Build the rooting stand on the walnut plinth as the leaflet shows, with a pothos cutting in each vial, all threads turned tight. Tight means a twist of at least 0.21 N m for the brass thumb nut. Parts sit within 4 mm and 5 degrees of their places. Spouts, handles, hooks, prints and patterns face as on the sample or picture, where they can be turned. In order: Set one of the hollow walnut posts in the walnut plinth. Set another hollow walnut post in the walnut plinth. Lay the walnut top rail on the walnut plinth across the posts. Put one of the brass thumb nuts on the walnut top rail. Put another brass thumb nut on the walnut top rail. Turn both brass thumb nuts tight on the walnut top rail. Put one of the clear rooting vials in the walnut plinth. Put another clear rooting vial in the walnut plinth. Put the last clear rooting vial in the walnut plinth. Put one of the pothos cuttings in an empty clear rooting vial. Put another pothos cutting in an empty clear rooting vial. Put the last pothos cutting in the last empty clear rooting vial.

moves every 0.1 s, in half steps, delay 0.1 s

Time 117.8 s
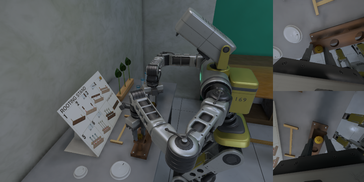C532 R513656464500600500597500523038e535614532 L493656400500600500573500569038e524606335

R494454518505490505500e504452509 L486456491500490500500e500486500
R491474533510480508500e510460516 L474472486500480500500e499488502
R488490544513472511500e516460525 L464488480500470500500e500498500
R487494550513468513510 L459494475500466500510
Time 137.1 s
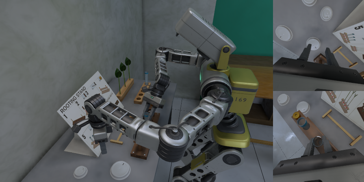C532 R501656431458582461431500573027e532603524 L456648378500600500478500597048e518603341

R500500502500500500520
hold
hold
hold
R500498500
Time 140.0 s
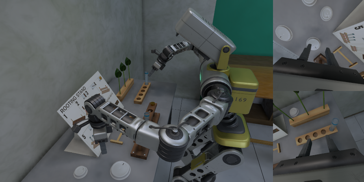C532 R514644543449582526545500590047e598603574 L456648378500600500478500597048e518603341

R492518578500522500500
R487524550500512500500
R490520525502506500500
R494510508
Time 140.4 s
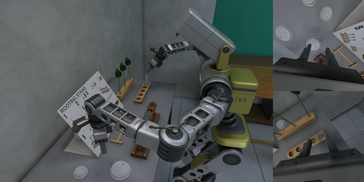C532 R513647560454582533559500581047e602604574 L456648378500600500478500597048e518603341

hold
hold
hold
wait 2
R497504503
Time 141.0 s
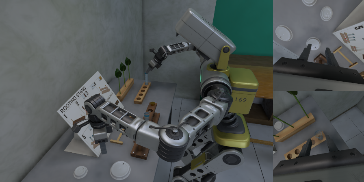C532 R512649561455582535560499580047e601604574 L456648378500600500478500597048e518603341

R493508504
R488520509
R483532514
R479538517
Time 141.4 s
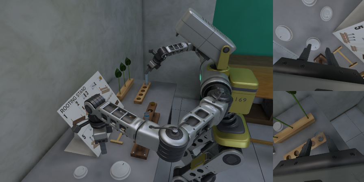C532 R510652562455582535560500580047e601604574 L456648378500600500478500597048e518603341

R479536515500500502500
R486524510
R493512506
R496506501
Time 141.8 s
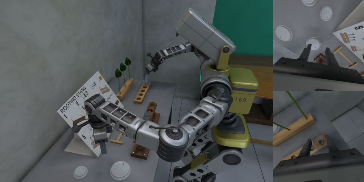C532 R506658565454582535560500580047e598606574 L456648378500600500478500597048e518603341

hold
R500500500
R500498500500500500476
hold
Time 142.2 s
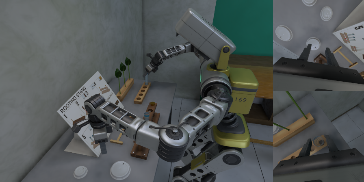C532 R506659565454582535560500580047e597606574 L456648378500600500478500597048e518603341

R500500500
hold
R500498500
R500494500500500500496
R500482500
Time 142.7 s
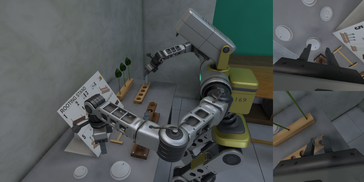C532 R506658565454582535560500580027e598606574 L456648378500600500478500597048e518603341

R500458498
R496436493500498500500
R487426472500490500500
R477426448500480500500
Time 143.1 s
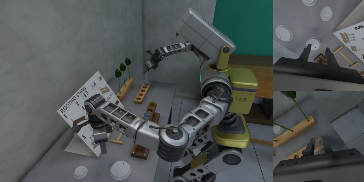C532 R506650565454582535560500580027e598604574 L456648378500600500478500597048e518603341

R467436423500470500500e464470494
R463450406500464500500
R467458395500460500500
R474462391500460500500
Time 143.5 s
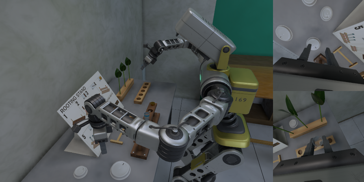C532 R500637550448582525543500590027e590599573 L456648378500600500478500597048e518603341

R482462389500460500500
R490466387500460500500
R497468385498460500500e456472480
R504470386498460500500
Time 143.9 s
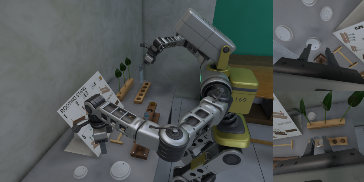C532 R495629526443582509514499599027e579595569 L456648378500600500478500597048e518603341

R512472384500460500500
R517476383500460500500
R522480384500460500500
R527486387498460499500
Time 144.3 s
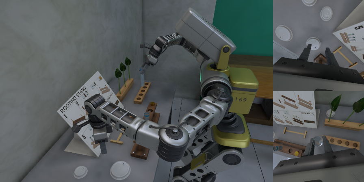C532 R497623502443582492485499599027e570590564 L456648378500600500478500597048e518603341

R531494390498460500500e458484469
R537504395500460500500e460486468
R542514400500460500500e459494467
R545522405500462500500e460500468
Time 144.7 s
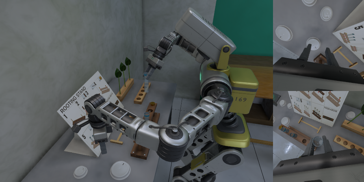C532 R504621478448582476457500590027e560586557 L456648378500600500478500597048e518603341

R545530420498464500500
R542532436500470500500
R532526460500480498500
R518514479500490498500
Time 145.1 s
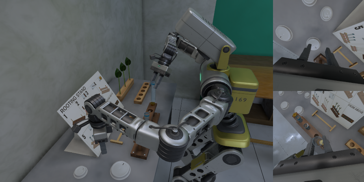C532 R513627461456582463435499576027e553587551 L456648378500600500478500597048e518603341

R506506492500496500500
hold
hold
hold
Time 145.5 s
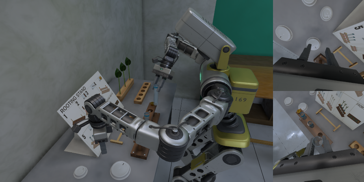C532 R516629458458582461432500573027e551588550 L456648378500600500478500597048e518603341

hold
R493502496
R485504487
R471510474
R461512466
R466516469
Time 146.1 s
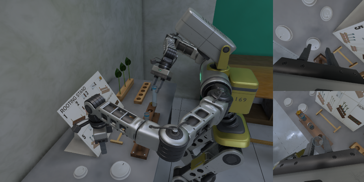C532 R512630455458582461432500573027e548589547 L456648378500600500478500597048e518603341

R477518481
R488520493498500500500
R495522497
R500532500
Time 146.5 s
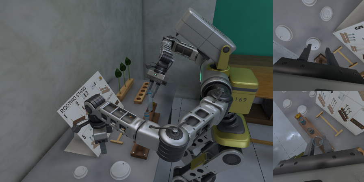C532 R507634450458582461432500573027e544591543 L456648378500600500478500597048e518603341

R502546500
R500560500e494528501
R500568500e494530499
R500564500
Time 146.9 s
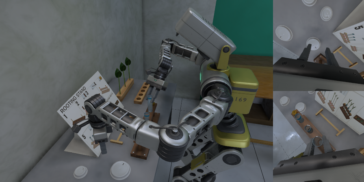C532 R507643450458582461432500573027e543596543 L456648378500600500478500597048e518603341

R502556500
R502538500
R500520500
hold
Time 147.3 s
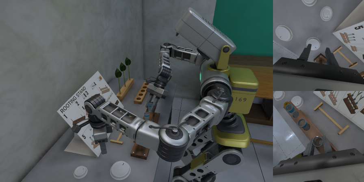C532 R507655450458582461432500573027e542602543 L456648378500600500478500597048e518603341

hold
R500502500500500500521
hold
hold
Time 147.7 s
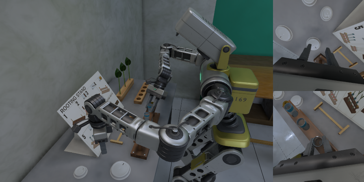C532 R507656450458582461432500573027e542603543 L456648378500600500478500597048e518603341

hold
R500498502
R503494503
R506484507
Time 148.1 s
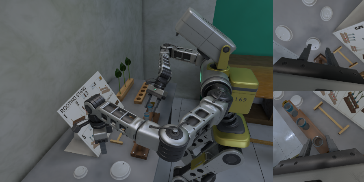C532 R507656450458582461432500573048e542603543 L456648378500600500478500597048e518603341

R516464515
R525448527
R534448547500502502500
R537458567499502502500e564478563
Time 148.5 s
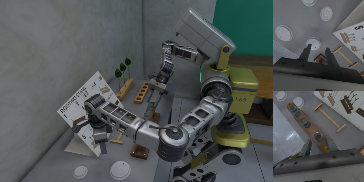C532 R511648455458582461432500573048e545599546 L456648378500600500478500597048e518603341

R525472587497504503500e586490576
R508484601495504505484e605506580
R493494609495504505500
R485498610497504505500
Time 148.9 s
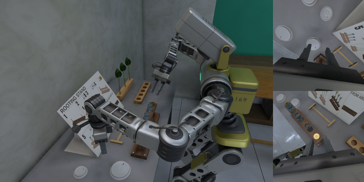C532 R515642474454579460434500575032e562597562 L456648378500600500478500597048e518603341

R479500610497504505500
R475500611497504505500
R471500612497506505500
R469502610497506505500
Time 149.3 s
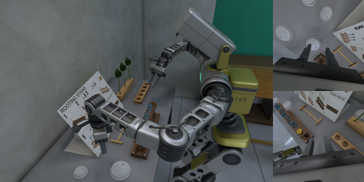C532 R510642497450576459436500577032e585602572 L456648378500600500478500597048e518603341

R468502608497504505500
R468502608497504505500
R468500608497504507500
R466500609497504507500
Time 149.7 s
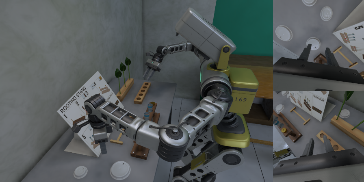C532 R504642521446573459439500579032e598605574 L456648378500600500478500597048e518603341

R466498609497504505500
R466498609497504505500e500498500 Le502500500
R464494607497504505500
R462492608497504505500
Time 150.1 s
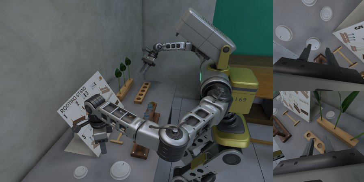C532 R497642544442570458441500581032e601606574 L456648378500600500478500597048e518603341

R461492606497504505500
R461492606497504507500
R462490601497506507500
R463490593497506505500
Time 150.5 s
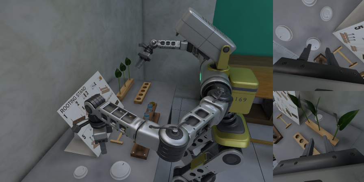C532 R489640566438566457443500582032e594607574 L456648378500600500478500597048e518603341

R462500566
R464512537499502502500
R472516513
R484512502
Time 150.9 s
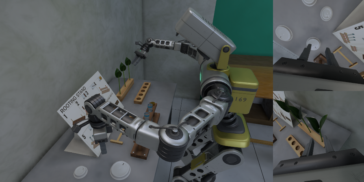C532 R481641578436564457445501583032e583608571 L456648378500600500478500597048e518603341

hold
R498502500
hold
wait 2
R497502497500500500497
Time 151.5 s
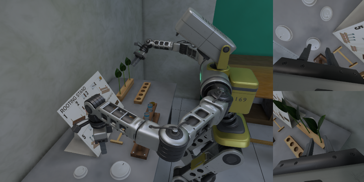C532 R480642578436564458445500584032e580609571 L456648378500600500478500597048e518603341

R490506494
R480514486500500500497
R471522482
R466528479500502500497
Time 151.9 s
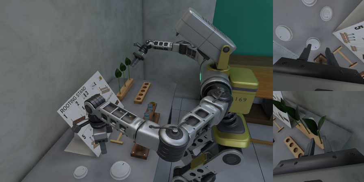C532 R478643577436564458445500584026e579610570 L456648378500600500478500597048e518603341

R469528481
R480522486500500500497
R490512492
R495504497
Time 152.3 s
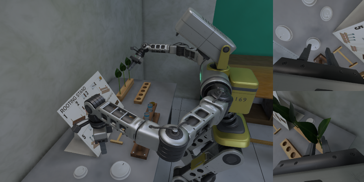C532 R472649573436564458446500584020e574612568 L456648378500600500478500597048e518603341

Re500490500
hold
R500498502500500500497
R500498500500500500496
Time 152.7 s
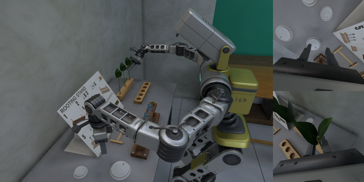C532 R471649572436564458446500584020e573611568 L456648377500600500478500597048e518604341

R500500500500500500497
hold
R502500500500500500497
R500500500
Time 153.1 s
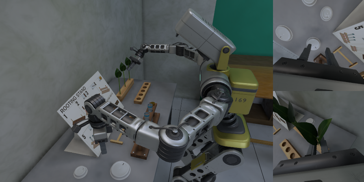C532 R471649572436564458446500584014e573611568 L456648378500600500478500597048e518604341

R500500500500500500497
hold
R500500500500500500497
hold
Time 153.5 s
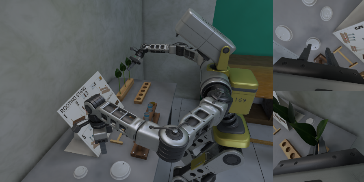C532 R471649572436564458446500584006e573611568 L456648378500600500478500597048e518604341

hold
R500500500500500500508
hold
hold
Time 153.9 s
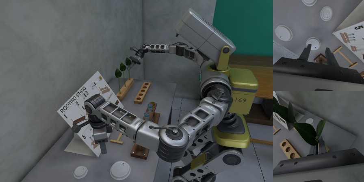C532 R471649572436564458446500584005e573611568 L456648378500600500478500597048e518604341

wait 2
R500494500
R500484500
R500458500
R502436500
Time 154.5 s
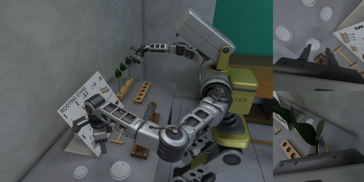C532 R471647572436564458446500584005e573610568 L456648378500600500478500597048e518604341

R504424493
R510428483
R525450459
R540476435
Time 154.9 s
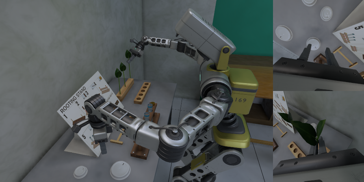C532 R473632570435564458446500584005e575604569 L456648378500600500478500597048e518604341

R550496414
R551506404
R549508396
R546506392
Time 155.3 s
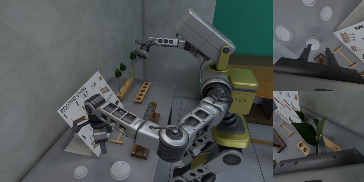C532 R483631552435564459446500584005e589604573 L456648378500600500478500597048e518604341

R540502390
R533500387
R524498385
R518494385e474482496
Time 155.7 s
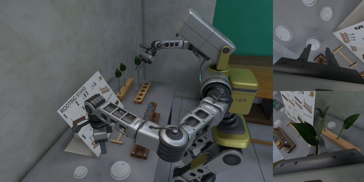C532 R491631528435564459446500584005e595603574 L456648378500600500478500597048e518604341

R510488385e459476493
R502486387e441476487
R494484386e427474480
R486480388e417468470
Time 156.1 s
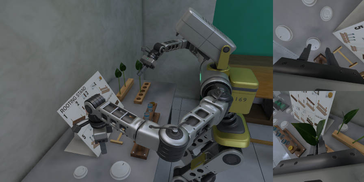C532 R492629504435564459446500584005e586599572 L456648378500600500478500597048e518603341

R480476390498500500500e410466460
R476474391e410464451
R474474391
R478474390
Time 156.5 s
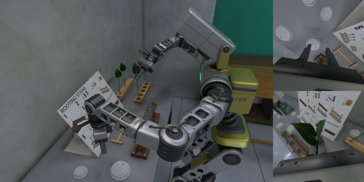C532 R488624481435564458446500584005e568592564 L456648378500600500478500597048e518603341

R484474391
R490474389e430466422
R498476389e439464418
R504476388e447466414
